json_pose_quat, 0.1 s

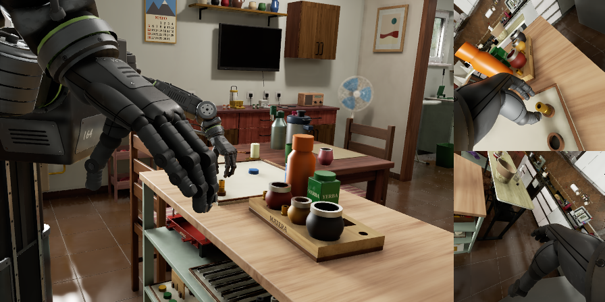R 354 -423 314, 2 1 -100, 98 -18 2, 81, tips 13 -17 100, 18 95 101, 3 95 102, -10 96 99, -24 93 82. L 310 467 87, 0 0 -100, -79 61 0, 32, tips 13 -16 105, 20 -60 106, 5 -62 106, -8 -34 55, -18 -33 50. Base. Camera 458 -749 426, -11 97 -21, 99 12 4
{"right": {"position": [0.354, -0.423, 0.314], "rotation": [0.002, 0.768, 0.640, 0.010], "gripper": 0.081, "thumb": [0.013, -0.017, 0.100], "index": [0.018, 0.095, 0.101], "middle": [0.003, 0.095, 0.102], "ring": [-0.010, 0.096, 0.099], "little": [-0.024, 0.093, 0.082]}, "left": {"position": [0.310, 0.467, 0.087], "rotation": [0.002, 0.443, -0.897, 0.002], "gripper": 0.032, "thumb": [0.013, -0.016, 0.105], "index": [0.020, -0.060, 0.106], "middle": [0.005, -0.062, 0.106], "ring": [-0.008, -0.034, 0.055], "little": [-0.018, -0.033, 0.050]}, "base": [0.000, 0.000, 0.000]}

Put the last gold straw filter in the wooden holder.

{"right": {"rotation": [0.001, 0.768, 0.640, 0.010], "thumb": [0.013, -0.017, 0.099], "index": [0.018, 0.095, 0.100], "middle": [0.003, 0.096, 0.102], "ring": [-0.010, 0.095, 0.099]}, "left": {"position": [0.310, 0.465, 0.060], "rotation": [0.003, 0.444, -0.896, 0.001], "gripper": 0.023, "thumb": [0.013, -0.022, 0.105], "index": [0.020, -0.053, 0.106], "middle": [0.005, -0.056, 0.106]}}
